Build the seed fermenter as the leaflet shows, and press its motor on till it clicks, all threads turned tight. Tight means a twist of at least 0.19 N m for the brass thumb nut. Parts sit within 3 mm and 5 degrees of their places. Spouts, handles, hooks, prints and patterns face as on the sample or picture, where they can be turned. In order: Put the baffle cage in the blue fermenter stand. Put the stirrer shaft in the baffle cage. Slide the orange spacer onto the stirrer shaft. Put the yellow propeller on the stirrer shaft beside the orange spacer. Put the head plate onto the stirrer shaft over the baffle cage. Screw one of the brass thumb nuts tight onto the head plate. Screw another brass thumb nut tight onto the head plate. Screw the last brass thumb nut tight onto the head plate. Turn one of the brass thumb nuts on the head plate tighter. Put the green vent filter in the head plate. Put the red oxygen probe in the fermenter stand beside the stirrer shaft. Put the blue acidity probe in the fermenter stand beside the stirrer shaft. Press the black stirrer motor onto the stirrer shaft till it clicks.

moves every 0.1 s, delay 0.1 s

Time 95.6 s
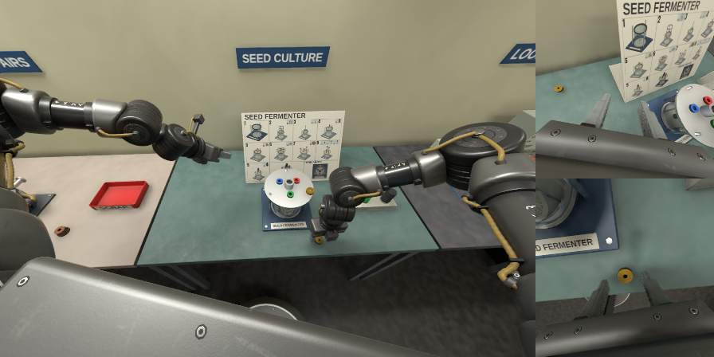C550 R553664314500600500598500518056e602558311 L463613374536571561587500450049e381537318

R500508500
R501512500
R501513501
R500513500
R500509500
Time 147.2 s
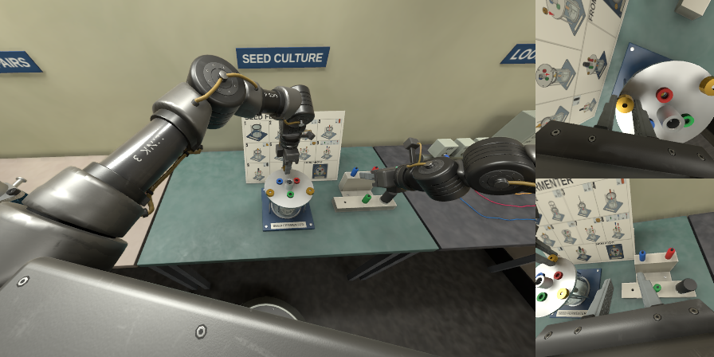C550 R588613350484570569598500522042e650537272 L522633372500600500507500400027e478540334

L502499500501558500500e500500500
L502499500500554500500
L502499500500535499500
L502499500500515499500
hold
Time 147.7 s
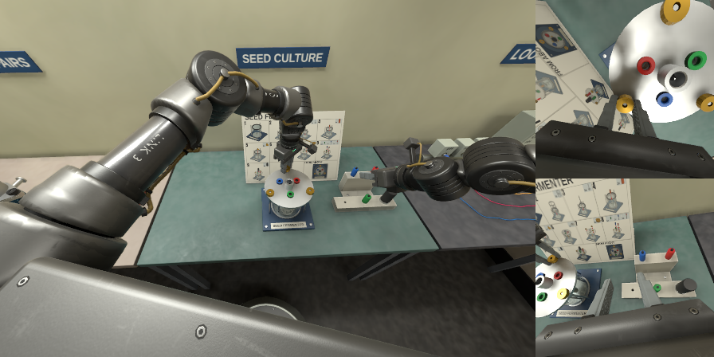C550 R588612350484570569598500522042e650537272 L522633373500600500431500427027e479538334

hold
L502499499501476499510
L502499499501453500508
L502499500500441499500
L500500500500441499500
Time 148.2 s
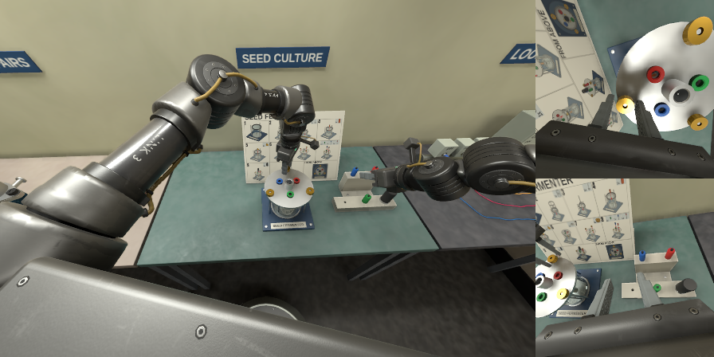C550 R588613350484570569598500522042e649537272 L523633372500600501466500406037e478540334

L499500500500442500500
L499500500500442500500
L500501499500441500500e499509502
L500500500500442500500e499503502
L500500500500442500500e500500501
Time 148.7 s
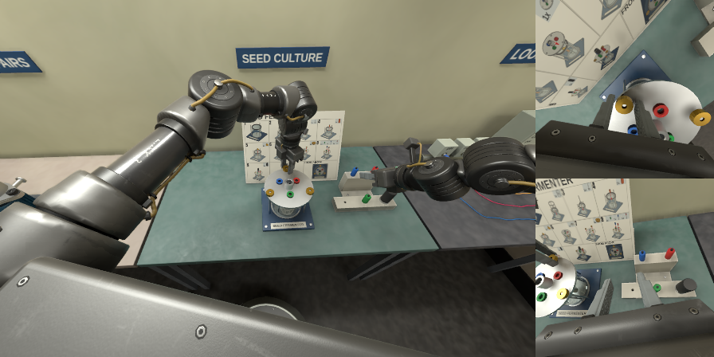C550 R588613350484570569598500522042e649537272 L523633373500600501564500423035e477546335

L500500500500441500500e501498500
L500500499500442500500
L500499500500442500500e500499501
L499500500500442499500e498497500
L500499500500441499500e499498499
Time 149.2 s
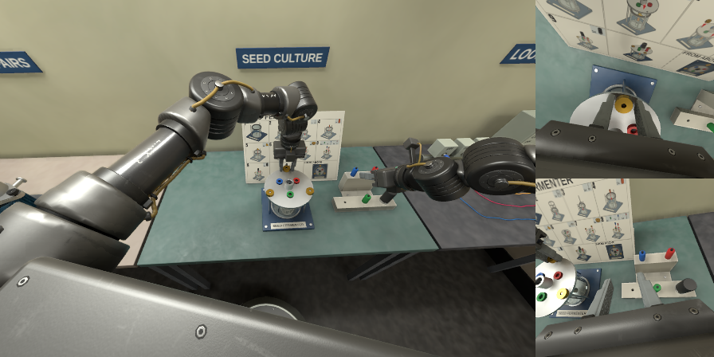C550 R588613350484570569598500522042e649537272 L523633373500600501599500517035e477547335

L499500499499442500500e500502501
L500500500499442500500e501498500
L500500500500442500500
L500501499500442500500e499502501
L500499500500442500500e500500501
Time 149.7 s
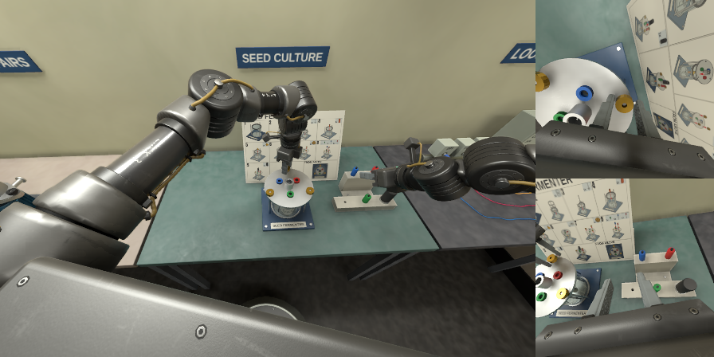C550 R588612350484570569598500522042e649537272 L523633372500600500536500593035e477546335

L499499500500449500488e500497500
L499500500500488500500
L500500500500530500500
L500500500500554500500
L500500500500559500500
